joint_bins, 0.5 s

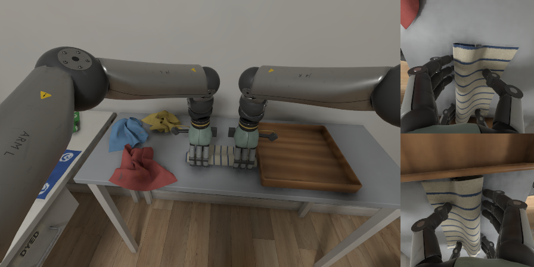R joints 106 12 -121 72 -68 24 -28, 626 -98 22, 0 1 -100, -100 1 0, 58, tips 0 -39 145, 23 37 147, 0 37 147, -23 37 146. L joints 106 4 -121 68 -67 26 -27, 626 49 22, 0 0 -100, 100 -2 0, 58, tips 0 39 145, 23 -37 147, 0 -37 146, -23 -37 147. Torso joints 615. Base. Camera 140 7 550, 75 7 -66, 9 -100 0

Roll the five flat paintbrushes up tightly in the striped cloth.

128 128 128 128 128 128 128 84 128 133 128 128 123 128 128 123 128 128 123 128 128 128 128 128 128 128 128 84 128 123 128 128 134 128 128 133 128 128 133 128 128 128 128 128
